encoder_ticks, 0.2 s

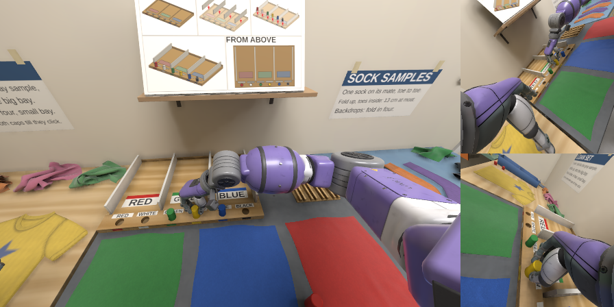R joints 87 49 -73 116 53 -57 25, 489 -80 52, 0 0 -100, 74 68 0, 16, tips 15 30 124, 24 62 126, 6 61 125, -10 43 56. L joints 56 99 -26 123 114 -53 -27, 400 300 202, 0 0 -100, -64 77 0, 96, tips 15 12 123, 21 -106 124, 4 -106 125, -13 -107 122. Torso joints 398. Base. Head -28 36. Camera 174 -41 493, 71 -38 -59, -47 -88 0
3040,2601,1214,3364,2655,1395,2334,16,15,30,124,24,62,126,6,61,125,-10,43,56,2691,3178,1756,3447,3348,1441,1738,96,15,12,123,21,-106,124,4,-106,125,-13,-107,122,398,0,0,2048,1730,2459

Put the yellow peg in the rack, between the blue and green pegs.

3035,2600,1213,3360,2650,1400,2334,1,16,44,121,22,53,123,6,56,123,-10,42,56,2691,3178,1756,3447,3347,1441,1738,96,15,12,123,21,-106,124,4,-106,125,-13,-107,122,398,0,0,2048,1731,2458
